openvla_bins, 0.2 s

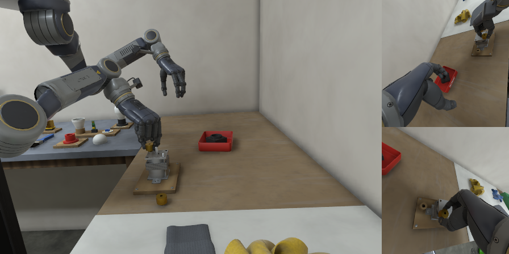R -118 53 711, 6 96 27, 89 6 -45, 9, tips 15 30 124, 15 63 126, 6 45 63, -10 42 56, -22 41 51. L -73 -131 960, 7 96 26, -69 -15 71, 74, tips 15 -2 124, 24 -92 126, 6 -91 126, -10 -40 66, -21 -39 59. Base. Camera 326, -6 -96 -26

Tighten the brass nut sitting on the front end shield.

128 128 128 126 110 124 26 127 117 131 126 140 131 128 128 128 128 128 128 128 128 128 128 128 128 128 128 128 197 128 128 128 128 128 128 128 128 128 128 128 128 128 128 128 128 128 128
